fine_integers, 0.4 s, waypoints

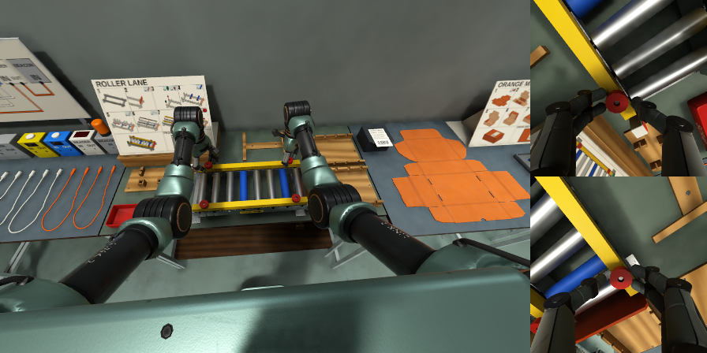R 622 -146 100, 0 0 -100, 84 -54 0, 34, tips 0 -26 145, 12 25 147, -12 25 147. L 625 189 99, 0 1 -100, -81 59 1, 34, tips 0 26 145, 12 -25 147, -12 -25 147. Base. Camera 127 -6 731, 55 -5 -83, -8 -100 0
62211,-14579,10003,27518,15126,-23,3359,0,-2587,14516,1151,2472,14654,-1152,2490,14654,62511,18933,9880,14205,-28009,-98,3404,0,2610,14547,1152,-2505,14663,-1152,-2503,14672,0,0,0

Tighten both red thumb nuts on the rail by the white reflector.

62236,-14720,9958,18743,25197,-28,3441,0,-2649,14510,1152,2483,14662,-1152,2517,14650,62479,18806,9833,24928,-19129,-16,3425,0,2592,14550,1152,-2458,14657,-1151,-2476,14660,-8,-2,0
